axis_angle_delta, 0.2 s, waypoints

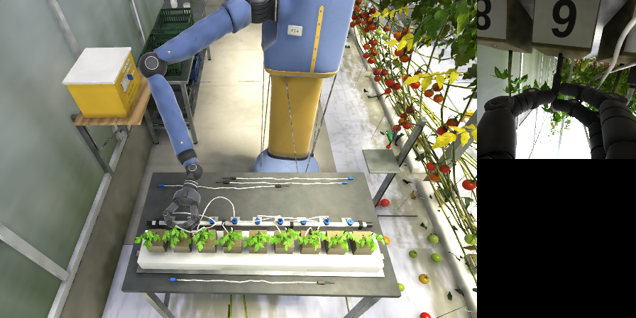R 1018 -440 998, 99 -2 -12, 1 100 -7, 1, tips 0 -15 159, 15 13 160, -15 4 160. Base. Camera 1507 -84 2056, -63 -13 -77, -15 99 -4

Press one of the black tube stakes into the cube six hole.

position: -0.3 0.0 -0.2; rotation: 0.04 -1.00 0.00 2.7; gripper: 0.0; thumb: 0.0 0.9 -0.5; index: 0.0 -0.7 -0.3; middle: 0.0 -0.7 -0.4
base: 0.0 0.0 0.0
